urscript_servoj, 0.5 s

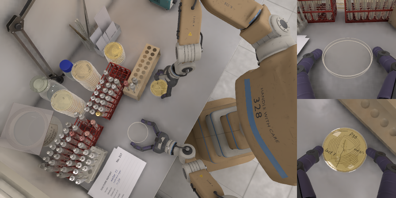R joints -63 137 47 132 -55 -26 -102, 390 -287 20, 40 2 -91, 5 -100 0, 81, tips 0 -52 146, 0 45 147. L joints 85 -8 -142 75 20 -45 -154, 538 -98 11, 75 -58 -31, -61 -79 1, 96, tips 0 58 146, 0 -55 147. Torso joints 418. Camera 482 -27 905, -3 -23 -97, -97 24 -3
servoj([-1.0911, 2.3956, 0.8280, 2.3029, -0.9518, -0.4519, -1.7816]) # right
rq_move(92) # right
set_thumb([0.000, -0.052, 0.146]) # right
set_index([0.000, 0.045, 0.147]) # right
servoj([1.4916, -0.1324, -2.4733, 1.3160, 0.3541, -0.7924, -2.6869]) # left
rq_move(60) # left
set_thumb([0.000, 0.058, 0.146]) # left
set_index([0.000, -0.055, 0.147]) # left
set_torso([0.418])

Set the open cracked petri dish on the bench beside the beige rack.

servoj([-1.0959, 2.3946, 0.8264, 2.3006, -0.9477, -0.4561, -1.7869]) # right
rq_move(122) # right
set_thumb([0.000, -0.050, 0.146]) # right
set_index([0.000, 0.043, 0.147]) # right
servoj([1.5005, -0.1284, -2.4689, 1.3300, 0.3507, -0.7973, -2.6872]) # left
rq_move(42) # left
set_thumb([0.000, 0.061, 0.146]) # left
set_index([0.000, -0.061, 0.147]) # left
